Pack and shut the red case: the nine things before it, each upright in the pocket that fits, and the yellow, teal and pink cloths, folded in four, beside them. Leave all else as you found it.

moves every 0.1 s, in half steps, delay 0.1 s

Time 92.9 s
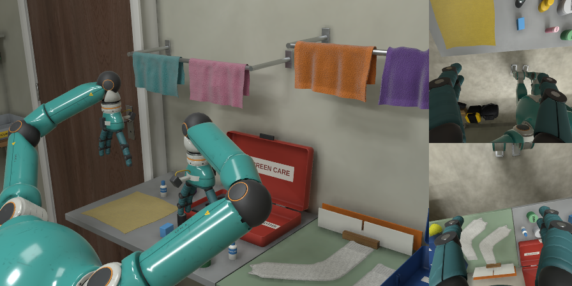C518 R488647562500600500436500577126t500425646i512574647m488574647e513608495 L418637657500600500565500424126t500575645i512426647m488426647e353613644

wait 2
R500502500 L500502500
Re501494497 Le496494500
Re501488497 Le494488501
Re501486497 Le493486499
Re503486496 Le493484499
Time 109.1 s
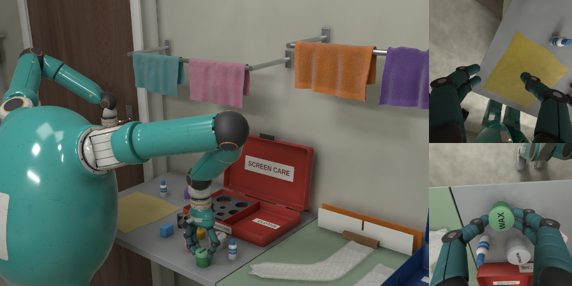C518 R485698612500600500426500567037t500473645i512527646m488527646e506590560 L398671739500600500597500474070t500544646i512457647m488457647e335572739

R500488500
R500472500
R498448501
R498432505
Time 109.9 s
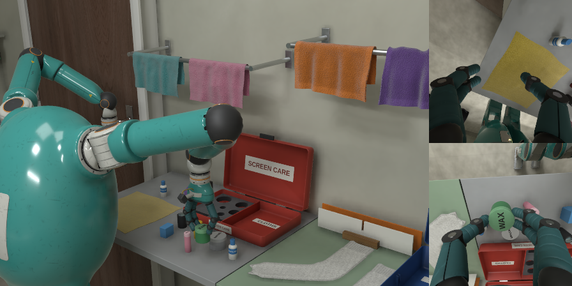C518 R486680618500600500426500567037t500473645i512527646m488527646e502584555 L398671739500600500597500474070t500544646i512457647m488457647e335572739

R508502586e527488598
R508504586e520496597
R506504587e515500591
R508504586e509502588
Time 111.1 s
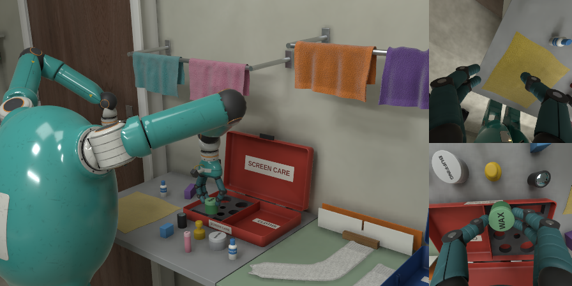C518 R493684674500600499426500567036t500473645i512527646m488527646e507588609 L398671740500600500597500474070t500544646i512457647m488457647e335572739

R549528565e490538550
R552524563e488538547
R555512564e483536547
R555508564e480538548
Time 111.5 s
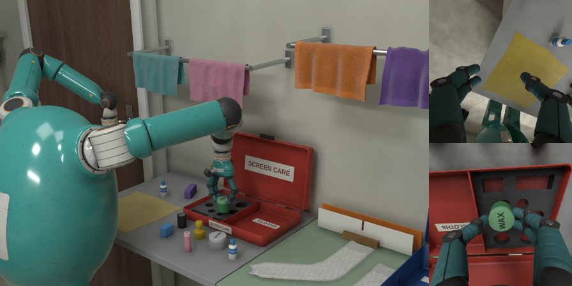C518 R503690688500600499426500567036t500473645i512527646m488527646e505596621 L398671740500600500597500474070t500544646i512457647m488457647e335572739

R556508561e475540553
R552506559
R540502545
R524502526
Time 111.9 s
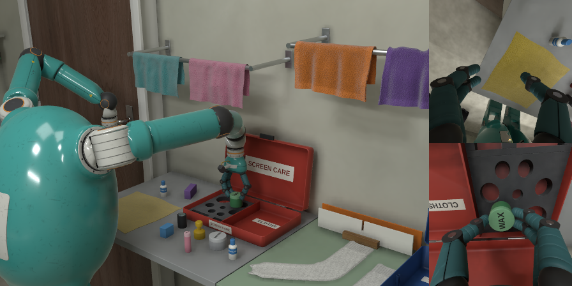C518 R515691701499600499426500567036t500473645i512527646m488527646e499605632 L398671740500600500597500474070t500544646i512457647m488457647e335572739

R513502512
hold
hold
hold
R504500500
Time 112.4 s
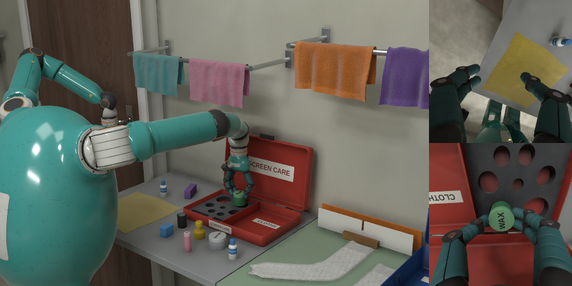C518 R517692703500600500426500567036t500473645i512527646m488527646e496608636 L398671739500600500597500474070t500544646i512457647m488457647e335572739

R508502503
R509504504
R509504504
R508504503
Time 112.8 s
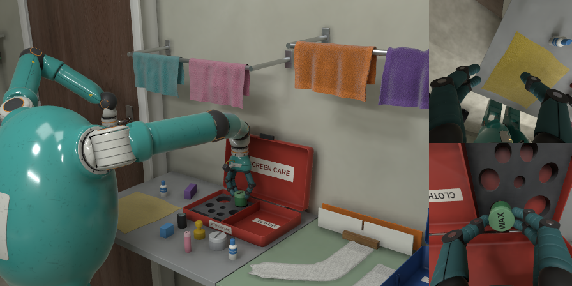C518 R518692704500600500426500567036t500473645i512527646m488527646e495609637 L398671739500600500597500474070t500544646i512457647m488457647e335572739

R505506502
R503510501
R500510500
R500500500
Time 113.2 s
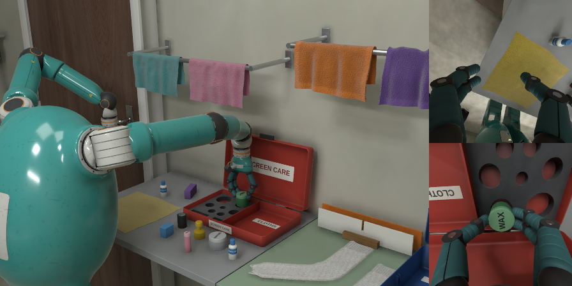C518 R519693704500600500426500567036t500473645i512527646m488527646e494611638 L398671739500600500597500474070t500544646i512457647m488457647e335572739

hold
hold
hold
hold
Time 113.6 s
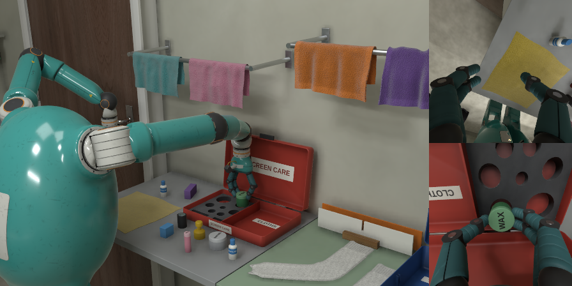C518 R519693704500600500426500567036t500473645i512527646m488527646e495611638 L398671740500600500597500474070t500544646i512457647m488457647e335572739

hold
hold
R499500498
R498498496
R496498496
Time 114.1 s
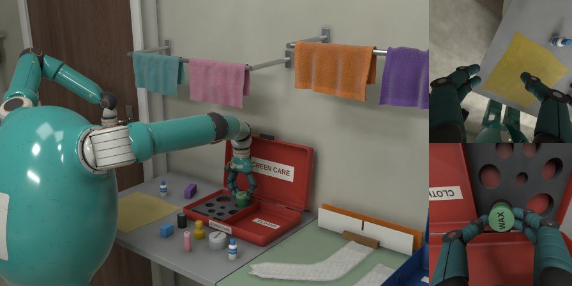C518 R519693704500600500426500567036t500473645i512527646m488527646e495611638 L398671740500600500597500474070t500544646i512457647m488457647e335572739

R496498496
R496502497
R500506500
R500512500
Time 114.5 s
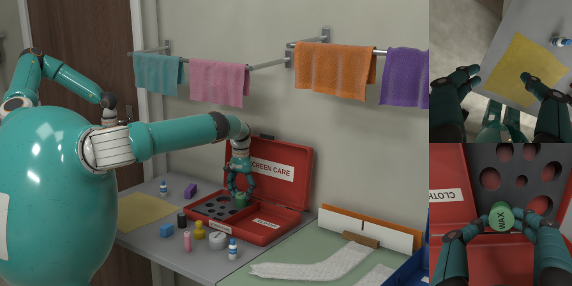C518 R518693703500600500426500567036t500473645i512527646m488527646e496610637 L398671739501600500597500474070t500544646i512457647m488457647e335572739

R500512500
R500510500
R500510500
R500512500
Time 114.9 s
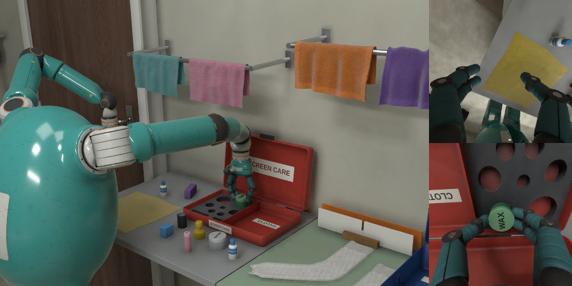C518 R519696703500600500426500567036t500473645i512527646m488527646e495612637 L398671740500600500597500474070t500544646i512457647m488457647e335572739

R500512500
R500510500
R500510500
R500500500
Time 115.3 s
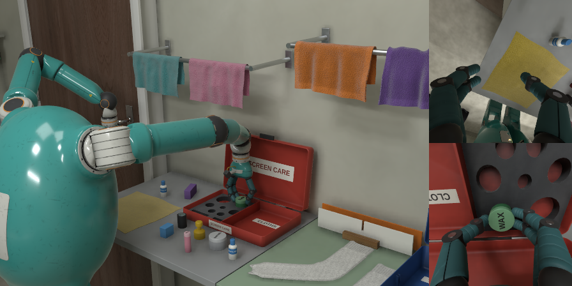C518 R519698703500600500426500567036t500473645i512526646m488527646e495613638 L398671740501600500597500474070t500544646i512457647m488457647e335572739

hold
hold
hold
hold
hold
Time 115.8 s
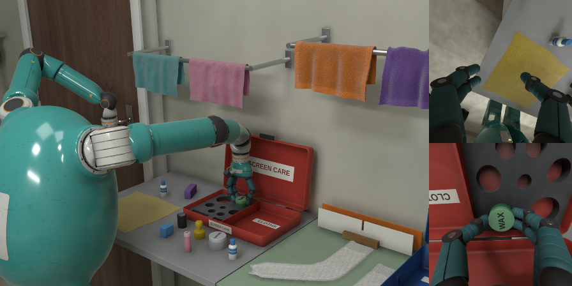C518 R519698703500600500426500567036t500473645i512526646m488527646e495613638 L398671739500600500597500474070t500544646i512457647m488457647e335572739

Rt500508498i500494499m500494499
Rt500503500i500498500m500498500
Rt500499500i500501500m500501500
Rt500498500i500502500m500502500
Rt500497500i500503500m500503500
hold
hold
Rt500498500i500501500
Ri500501500
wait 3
R500488500i500501500
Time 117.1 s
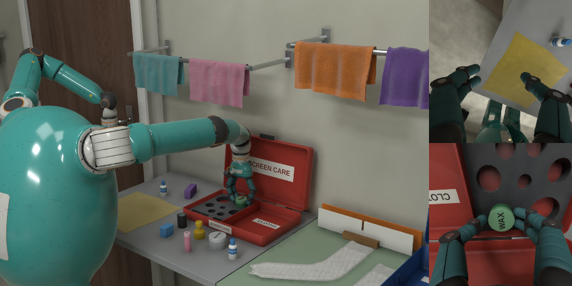C518 R519698703500600500426500567045t500468646i512530647m488531647e495613638 L398671740500600500597500474070t500544646i512457647m488457647e335572739

R499474498t500498500i500502500m500502500
R495460485
R488456468t500497500i500503500m500503500
R483466448
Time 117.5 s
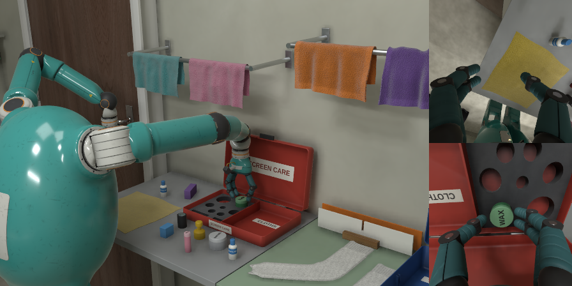C518 R518693702500600500426500567048t500467646i512532647m488532647e497609635 L398671740501600500597500474070t500544646i512457647m488457647e335572739

R475484432t500497500i500503500m500503500e537454432
R472494422e534458429
R471494421t500497500i500504500m500504500e527464430
R470494423i500503500m500503500e521468431
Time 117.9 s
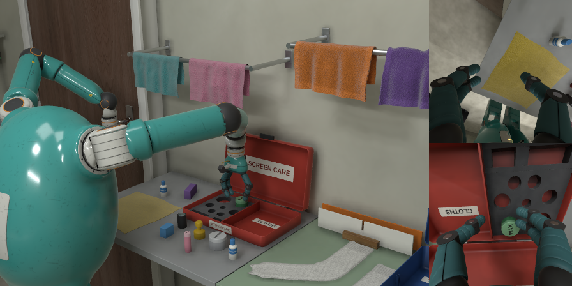C518 R513688688501600500426500567053t500464646i512535647m488535647e505599621 L398671739500600500597500474070t500544646i512457647m488457647e335572739

R470494423t500496500i500504500m500504500e517472436
R472496422t500497500
R473498424t500497500i500503500m500503500
R474502421
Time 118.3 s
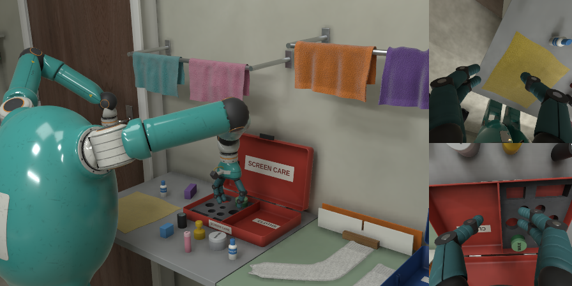C518 R507686672501600500426500567061t500461646i512538647m488538647e509593606 L398671740500600500597500474070t500544646i512457647m488457647e335572739

R474504421t500498500i500502500m500502500
R475506423e502486438
R475510423t500498500i500502500m500502500e500488442
R474508426500498500500
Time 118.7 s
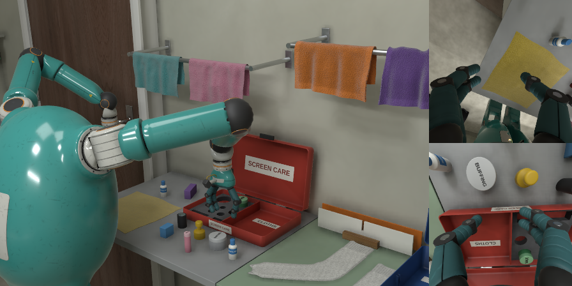C518 R502687657500600500426500567064t500459646i512540646m488540646e511590592 L398671739501600500597500474070t500544646i512457647m488457647e335572739

R476508431
R484506450
R490506467
R495502485
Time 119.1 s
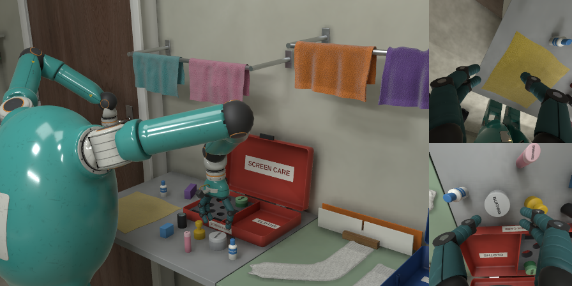C518 R496689640501600501425500567067t500457646i512541646m488542646e510589580 L398671739500600500597500474070t500544646i512457647m488457647e335572739

hold
hold
hold
R502510499
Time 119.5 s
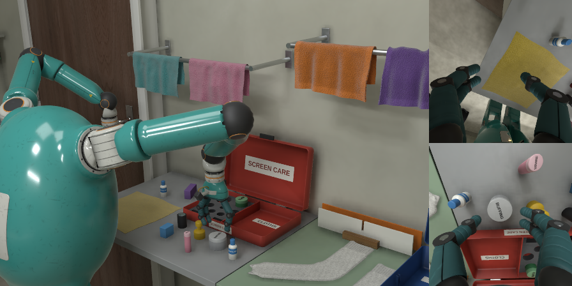C518 R496689638500600500425500567067t500457646i512542646m488542646e510589578 L398671740500600500597500474070t500544646i512457647m488457647e335572739

R503520496499502503500t500501500i500499500m500499500
R502530495t500504500i500497500m500497500
R501536497t500502500i500498500
R500532500t500504500i500497500m500497500
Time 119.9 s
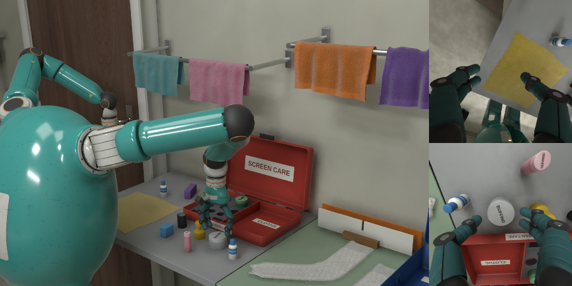C518 R496694638499600500426500567064t500459646i512540646m488540646e511591579 L398671740500600500597500474070t500544646i512457647m488457647e335572739

R500524500t500500499i500499500m500499500
R500512500t500499500
Rt500499500
hold
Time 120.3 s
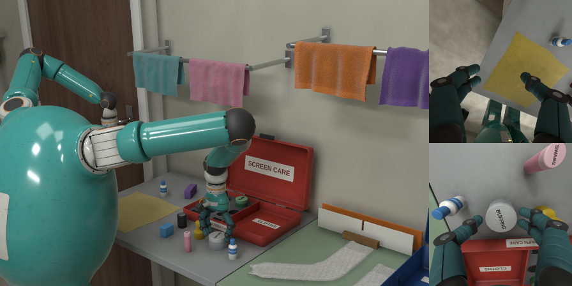C518 R496698638499600500426500567062t500460645i512539647m488539647e511594581 L398671740501600500597500474070t500544646i512457647m488457647e335572739

hold
Rt500505500i500495500m500495500
hold
Rt500505500i500495500m500495500
Rt500505500i500495500m500495500
Rt500505500i500495500m500495500
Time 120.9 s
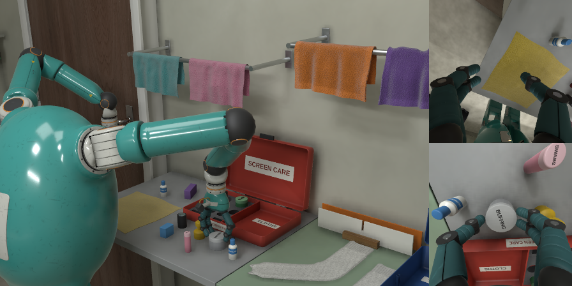C518 R496698638499600500426500567052t500465646i512534647m488534647e511594581 L398671740500600500597500474070t500544646i512457647m488457647e335572739

Rt500501500i500495500m500499500
Rt500501500i500499500
Rt500505499i500497499m500496499
Rt500510498i500494499m500493499
Rt500513497i500492498m500491498
hold
Ri500491498m500490498
hold
R500500500
hold
R500494500
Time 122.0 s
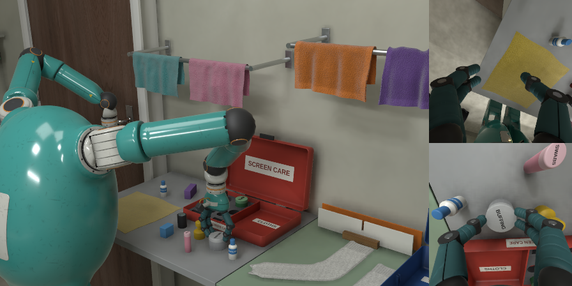C518 R496698638499600500426500567047t500467645i512531646m488532646e511594581 L398671740500600500597500474070t500544646i512457647m488457647e335572739

R500482500
R500462500e495474489
R499440503499500498500
R496432518
